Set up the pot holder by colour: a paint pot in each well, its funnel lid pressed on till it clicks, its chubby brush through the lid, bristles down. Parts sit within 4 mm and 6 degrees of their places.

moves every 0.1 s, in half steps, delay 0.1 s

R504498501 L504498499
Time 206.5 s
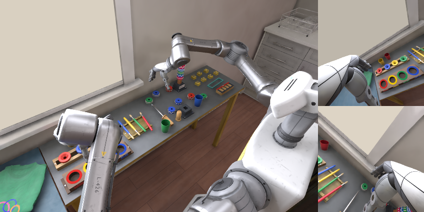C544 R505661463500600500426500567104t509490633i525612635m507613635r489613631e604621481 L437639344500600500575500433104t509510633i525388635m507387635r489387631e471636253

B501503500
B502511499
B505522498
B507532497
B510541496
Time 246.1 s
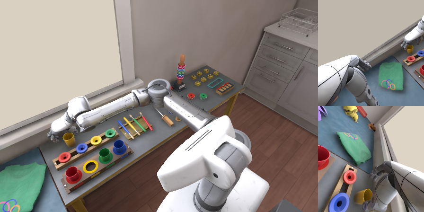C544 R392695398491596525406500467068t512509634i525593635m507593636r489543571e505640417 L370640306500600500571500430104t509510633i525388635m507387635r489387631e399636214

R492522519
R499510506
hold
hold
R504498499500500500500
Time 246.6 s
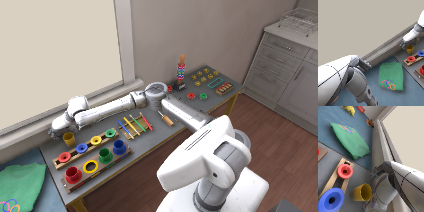C544 R389699403492597525405500469068t512509634i525593635m507593636r489543571e504643415 L370639307500600500571500430104t509510633i525388635m507387635r489387631e399636214

hold
R502502500t501504500i500496500m500496500
R502510502t501506500i500495500m500495500
R501520506i500495500m500495500
R500530508t501505500i500495500m500495500
R500532508t501504500i500495500m500495500
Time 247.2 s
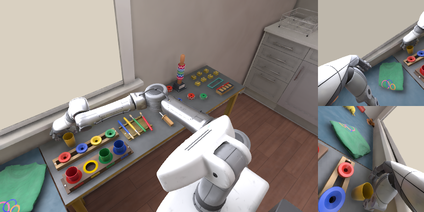C544 R389704404492597525405500469056t513515634i525587635m507587636r489543571e503646415 L370639307500600500571500430104t509510633i525388635m507387635r489387631e399636214

R501526506t501504500i500495500m500495500
R501514504t501504500i500495500m500494500
Ri500495500m500495500
Rt501504500i500495500m500498500
Rt500500501i501500500
Rt500505500i500499500m500497499
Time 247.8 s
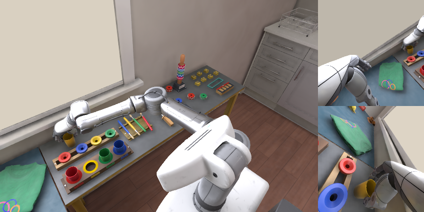C544 R388708405492597525405500469046t513518634i525580636m507580636r489543571e503648414 L370639306500600500571500430104t509510633i525388635m507387635r489387631e399636214

Rt501510498i500497499m500495498r500500497
Rt501512498i499495499m500494498
R505492497t501511498r500500497
R505480495t501511498i499494499m500493498r500500497
R507458489t501511498r500500497
R510434484t501511499m500493499r500500497
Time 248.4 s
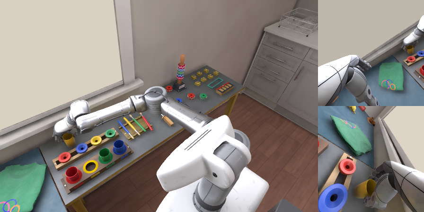C544 R388706405492597525405500469044t514520634i525580635m507580635r489543567e503647414 L370639307500600500571500430104t509510633i525388635m507387635r489387631e399636214

R517416477t501512499r500501497e502448509
R523408472500502500500t501512499r500501497
R533414460500508500500t501512498r500501497
R548436449498516500500t501512498r500501498
R563460440498524500500t501512498
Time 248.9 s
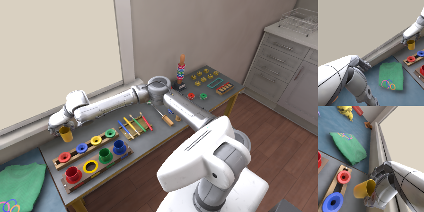C544 R393685398492596525404500471044t513519634i525579635m507579636r489545562e506635418 L370639306500600500571500430104t509510633i525388635m507387635r489387631e399636214

R573484432500530498500t501512498r500502499
R577496429500534498500t501512498
R578500427498536500500t501512498
R575510433498534498500t501512498e486502489
R567528437500532498500t501512498e480508487
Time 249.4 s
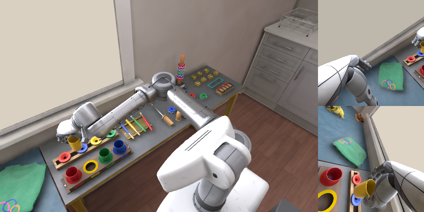C544 R412680380499597526400499499043t513520634i525579635m507579636r489547560e510633421 L370639306501600500571500430104t509510633i525388635m507387635r489387631e399636214

R552546452500524498500t501512498
R534564469500514498500t501512498
R520562484500508498500t501512498
R510546494t501512498
R504524499t501512498
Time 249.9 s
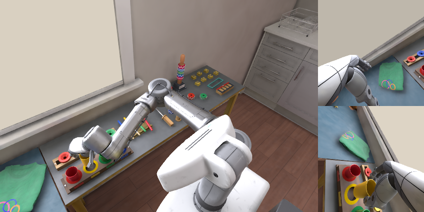C544 R424693369504597526402499518043t513520634i525579635m507579636r489547560e507640418 L370639307500600500571500430104t509510633i525388635m507387635r489387631e399636214

R504508499t501512498
Rt501512498
Rt501512498
Rt501512498
R502502500t501512498
R502510498502500500500t501512498
